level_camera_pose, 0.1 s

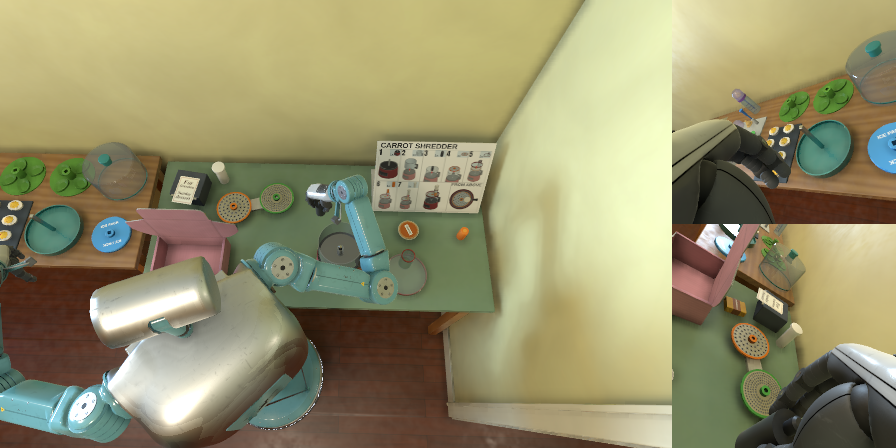R -50 1185 576, 0 100 0, -85 0 52, 24, tips 15 27 124, 21 65 125, 5 67 125. L -843 1066 333, -1 100 0, 68 0 -73, 66, tips 15 -6 124, 21 -87 125, 4 -87 125. Base. Camera 1468, 0 92 40, 100 0 0
R487796394500600500415500552024t500500500i500500500m500500500 L289767333499600500568500427066t500500500i500500500m500500500 B500500500

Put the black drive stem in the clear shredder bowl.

R495791384501600499413501550009t501514496i499491497m499496499
